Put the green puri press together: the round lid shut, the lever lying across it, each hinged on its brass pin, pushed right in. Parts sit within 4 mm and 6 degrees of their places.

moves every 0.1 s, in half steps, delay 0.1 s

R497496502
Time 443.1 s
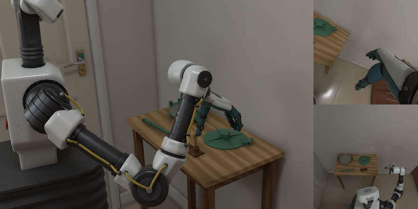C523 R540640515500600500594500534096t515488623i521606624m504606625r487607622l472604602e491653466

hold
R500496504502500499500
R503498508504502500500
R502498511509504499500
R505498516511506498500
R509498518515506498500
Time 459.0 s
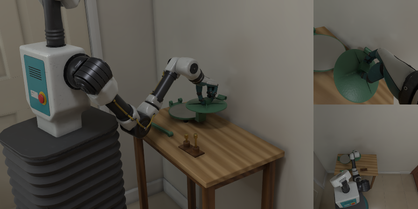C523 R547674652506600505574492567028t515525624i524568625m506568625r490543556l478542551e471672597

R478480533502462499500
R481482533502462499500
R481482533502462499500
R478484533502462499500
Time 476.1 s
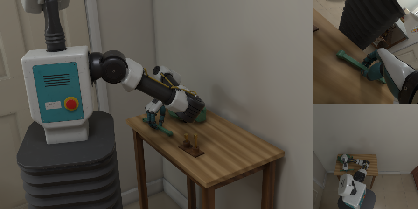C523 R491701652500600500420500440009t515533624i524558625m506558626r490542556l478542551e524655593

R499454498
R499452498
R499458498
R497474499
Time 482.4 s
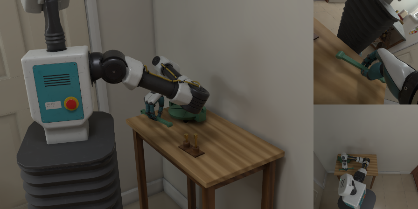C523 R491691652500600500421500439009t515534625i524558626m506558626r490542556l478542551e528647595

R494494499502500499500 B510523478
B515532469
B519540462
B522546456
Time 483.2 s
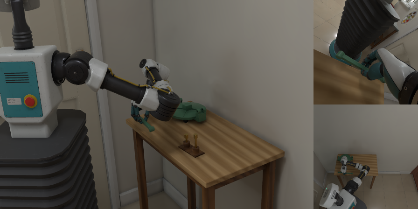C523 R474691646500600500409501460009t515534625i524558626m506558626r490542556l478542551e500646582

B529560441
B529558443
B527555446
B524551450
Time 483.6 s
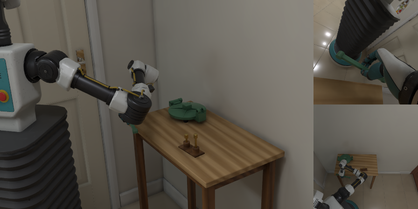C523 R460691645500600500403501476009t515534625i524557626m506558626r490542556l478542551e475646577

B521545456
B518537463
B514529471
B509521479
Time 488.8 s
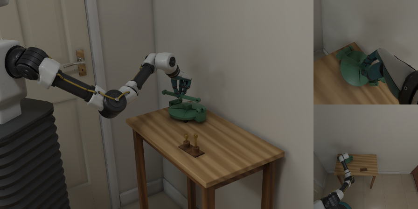C523 R520677681500600503568497573009t515534625i523557626m506558626r490543556l478542551e448654608

R534498517499536498500
R530500514499534498500
R525504513501528497500
R514512508504516495500
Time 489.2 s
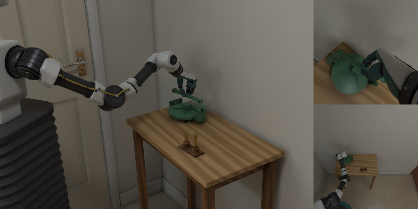C523 R528678685501600503584498554009t515534625i523557626m506558626r490543556l478542551e446653622

R506520501503508493500
R501514497
R496502498
hold
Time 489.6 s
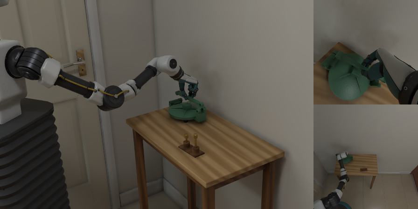C523 R530682686504600504587494549009t515534625i523557626m506558626r490543556l478542551e444654624

hold
hold
hold
hold
R496490498
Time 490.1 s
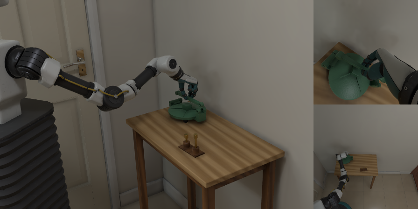C523 R529682686504600504587494549009t515534625i523557626m506558626r490543556l478542551e444654624

hold
hold
hold
R496498498504500495500
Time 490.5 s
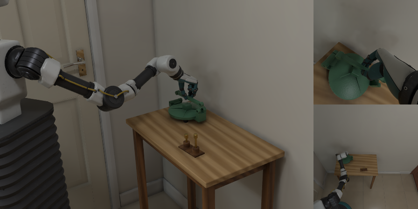C523 R529682686504600504587494549009t515534625i523557626m506558626r490543556l478542551e444654624

R496502498508500490500
R496504498
R496502498
R493500497
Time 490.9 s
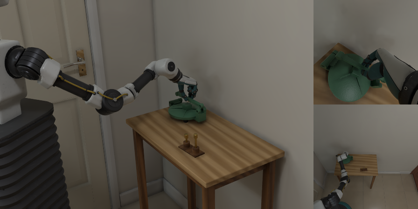C523 R529683686508599508587489549009t515534625i523557626m506558626r490543556l478542551e443657621

R491500496
R491498496498500501500t502519493
R492500495498500504500
R497506499497500507500
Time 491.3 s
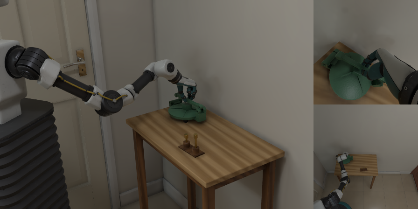C523 R528685685508599507587490549009t514534625i523557626m506558626r490543556l478542551e443658620

R501510502497500507500
R502512503497500507500
R501508502
R497502499498500501500
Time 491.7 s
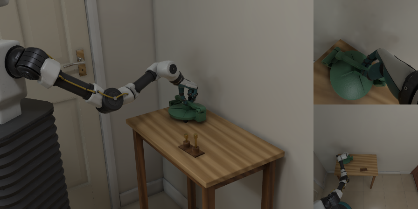C523 R529688686503600505587495549009t514533625i523557626m506558626r490543556l478542551e443656623

R496496498
R497496499
R497496499
hold
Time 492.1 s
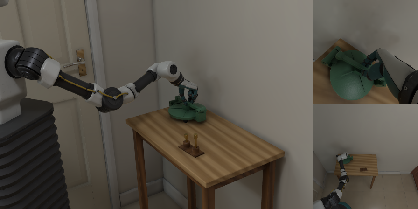C523 R529689686503600504587496549009t514533625i523557626m506558626r490543556l478542551e443656624

hold
R497498499t501510497i499494498m500496498
Rt500499500i500499500m500499500
Rt500498500i500502500m500502500
Rt500496500i500504500m500504500
Rt500492500i500513500m500509499r500499502l500499501
Rt501492500i500509499m500507500r500500504l501497503
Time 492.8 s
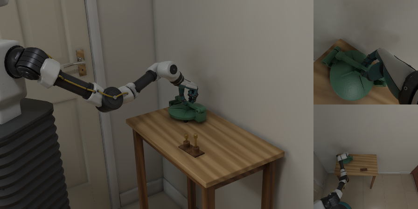C523 R529689686503600504587496549015t514531624i523560627m506561626r490543556l478542551e443655624

R496498498i500505499m500504500r500499504l501498505
Rt501501500i500499499
Rr500497504l500500502
Rt500503500r500498505l500500502
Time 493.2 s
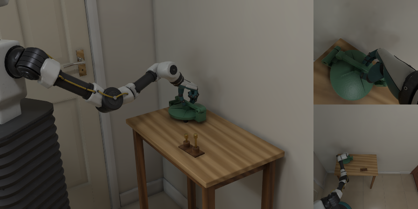C523 R529689686502600504587496549027t515525625i523567626m506567626r490542561l479539556e443656624

hold
Rl501500502
Rr500500501
R497486499r500500501l500500502
R497468499
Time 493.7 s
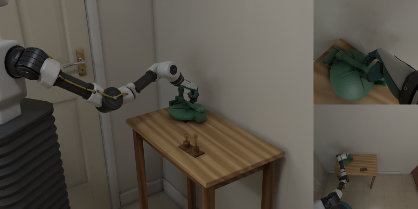C523 R529689686502600504587496549025t515527625i523567625m506567626r490540565l479539558e443656624

R497456499l500500501
R496458498
R497470499
hold
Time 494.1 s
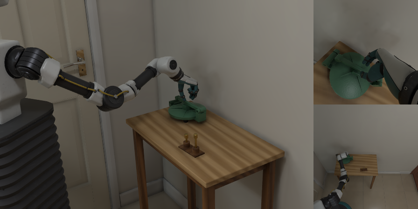C523 R529683685503600504587496549025t515527625i523567625m506567626r490540566l478539559e444654624

R497492499
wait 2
Rt500499500i500502500m500499499
Rt499491501i499511502m499492494
Rt500477502i497525502m499479476
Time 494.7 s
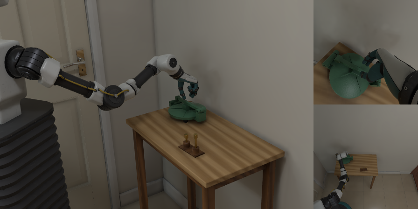C523 R529681686502600504587496549025t515527625i523567625m506566625r490540566l478539559e444654624

Rt500469500i496532499m499478460
Rt501470497i495527496m501487460
Ri494515496m501498478
Ri496506498m501499491
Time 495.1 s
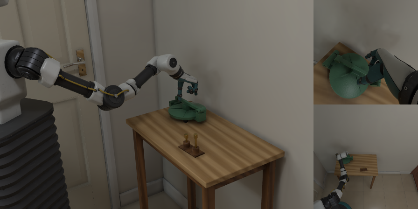C523 R529681686502600504587496549059t515497625i519600626m506543586r490540566l478539559e444654624

Rm500500495
hold
hold
R496494479494504499500t500517502i500489502
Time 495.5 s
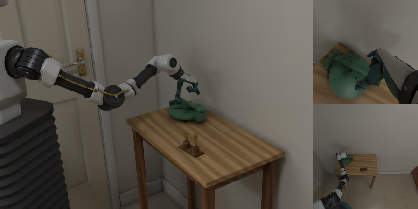C523 R529681686502600504587496549071t515488623i515606624m506543575r490540566l478539559e444654624

R498494454487510498500
R499492430482516497500t500514501i500487501
R498492414477520498500t500509500i500489500
R498492402473522498500t499510500i499489500
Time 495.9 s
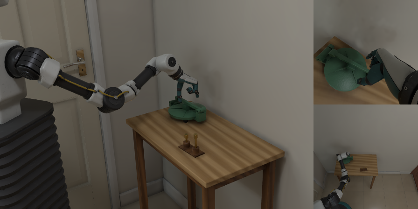C523 R529681677504600496590498543050t516504625i515594626m506543574r490540566l478539559e445655619

R500492398470522497500t499511500i499489500
R501490396470524497500t500510500i500489500
R500490394470524497500t500508500i500489500
R498492395468524498500t500508500i500495500
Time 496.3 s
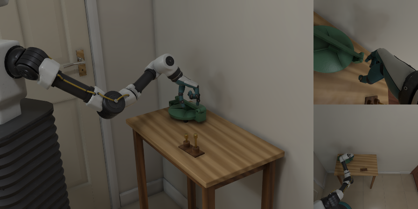C523 R530680655504597475596503527031t515516625i515580626m506543574r490540566l478539559e447656609

R501492396468524498500t500502500i500494500
R501492396470524497500t500500499i500497499
R502492393469524496500t501505499i501491499m500500499r500500499
R500492394469524496500t500501500i500499500m500501500r500501500
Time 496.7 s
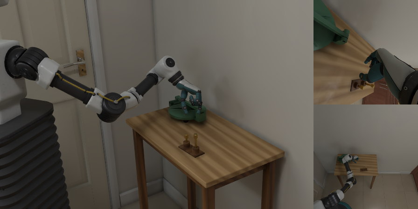C523 R530678632499589455599505509022t515521625i515572626m506543574r490540566l478539559e448654600

R501492396470524497500t500506499i500495499m500500499r500500499
R501492403473522498500t500499500i499502500m500500501r500500501
R499494416476520499500
R499494434480516498500
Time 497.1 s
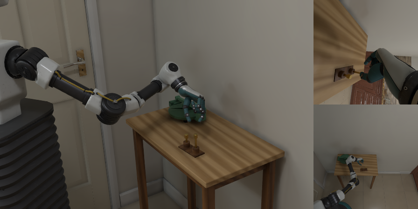C523 R531677609492578438600503491016t515525624i515568625m506543573r490540566l478539559e449651591

R499494456487510498500t500499500
R497496476
R497496492497502499500
hold
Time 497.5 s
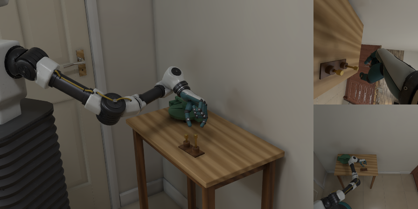C523 R531677599487571431598501482019t515523624i515570625m506543574r490540567l478539559e450650588

hold
hold
hold
R496510493
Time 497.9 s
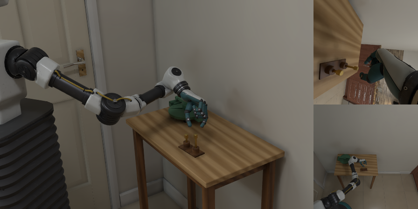C523 R531676599487571431598501482019t515523624i515570625m506543574r490540567l478539559e450650588

R494524487
R493530485499498498500
R493528485
R494526487
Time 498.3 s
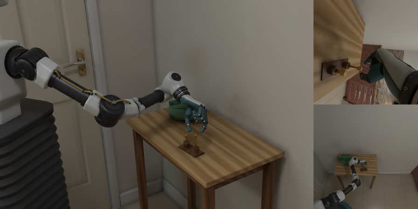C523 R531682596488571430598500483019t515523624i515570625m506543574r490540567l478539559e449651586

R495520489
R496510493
R496500498
hold
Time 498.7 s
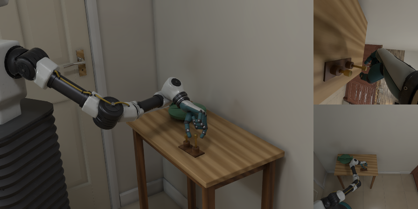C523 R530686595488571430598500483019t515523624i515570625m506543574r490540567l478539559e448652584

Rt500505500i500496500
hold
Ri500496500
Rt500504500i500495500
hold
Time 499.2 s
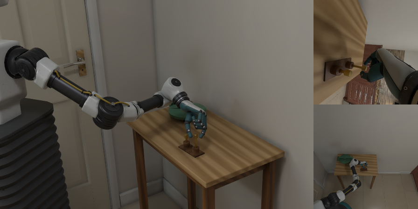C523 R530686595488571430598500483012t515528624i515567625m506543574r490540567l478539559e448652584

Rt500504500i500495500
Rt500503500i501495500
Rt500503500i501495500
Rt500504500i501495500
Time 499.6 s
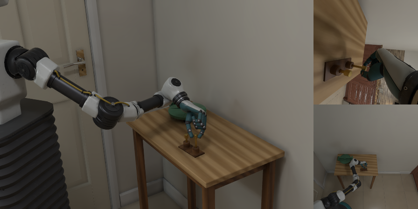C523 R530686595488571430598500483006t515531624i516561626m506543574r490540567l478539559e448652584

Rt500502499i500497499r500500499
Rt501508498i501492497m500500498r500500498l501500499
Rt501513496i502487495m500500497r500500497l501500497
Rt501514495m500500497r500500497
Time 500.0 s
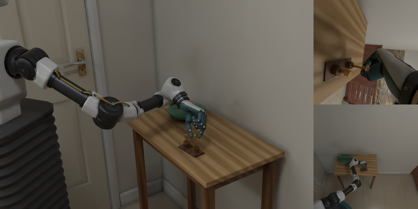C523 R530686595488571430598500483004t515532624i516559625m506543574r490540565l479539559e448652584

Rt501515495i502487495m500500497r500500497l501500497
Rm500500497r500500497l501501497
Rm500500497r500500497
Rt501514496m500500497r500500497l500500498
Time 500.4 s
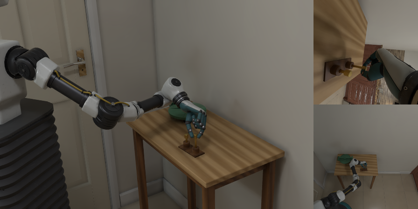C523 R530686595488571430598500483003t515533624i516559625m506543570r490540561l479540555e448652584

Rm500500497r500501497l500500498
R497494499503500501500
R497494499506500501500m500500497r500501498l500501498
R496494498507500500500
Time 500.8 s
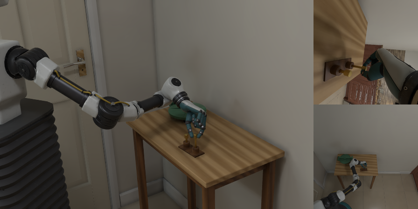C523 R531686595488571431598500483003t515533624i516558625m506544567r490541558l479540553e448652583

R496494498t502514496m500500497r500501498l500501499
R497486499504500500500
R497478499
R497464499503500501500t502514495i501488496m500501499r499501499l500501499
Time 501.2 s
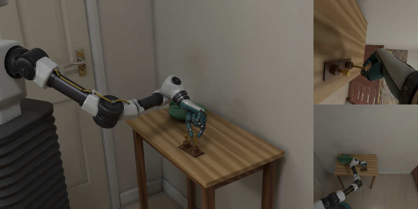C523 R530685594488574434598501483003t515533624i516558625m506544563r490542557l479541551e449649580

R497456499
R497456499
R497462499
R497476499
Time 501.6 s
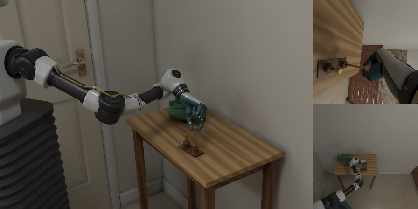C523 R530677594487574434599501483003t515533624i516559625m506545563r490542556l478542551e451644577

hold
hold
R497494499
R497494502502502499500
R496496512506502494500
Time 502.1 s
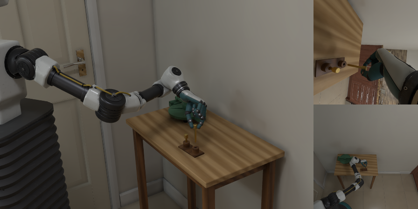C523 R531676595487574435598502483003t515533624i516559625m506545563r490542556l478542550e452642577

R494500525509504488500
R491502543514506482500
R485504559521508477500
R480504569526510474500
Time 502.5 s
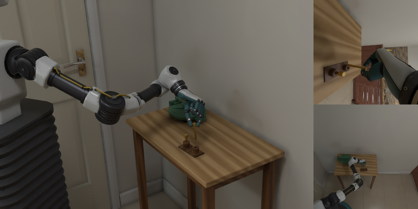C523 R530677602493581442598493479003t515533624i516559625m506545563r490542556l478542550e451645579

R474504572528510473500
R470506573526510474500
R467506575526510474500
R462506575529512475500
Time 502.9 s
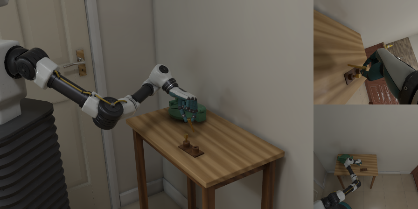C523 R525679618506591459593480469003t515533624i516559625m506545563r490542556l478542550e447653584

R460504572529512475500
R456504570528510478500
R455504571528510478500
R453502569530512479500
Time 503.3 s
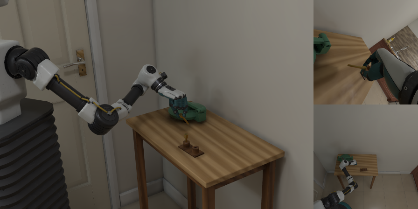C523 R517681634520596478586472457003t515533624i516559625m506545563r490542556l478542550e441663592

R451502568532514480500
R448502568532514480500
R448502568531514481500
R449506569532514483500
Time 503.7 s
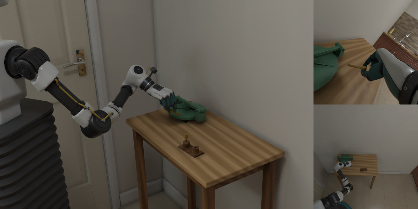C523 R507682649533594497576472442003t515533624i516559625m506545563r490542556l478542550e431672602

R449508574532514483500
R449510574533514484500
R452512575533514484500
R455516575533514484500
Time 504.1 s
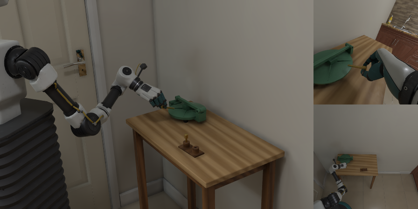C523 R497684666545588515566479428003t515533624i516559625m506545563r490542556l478542550e418679615

R454520578534516486500
R454526578534516486500
R458532576534514486500
R467536568530512488500
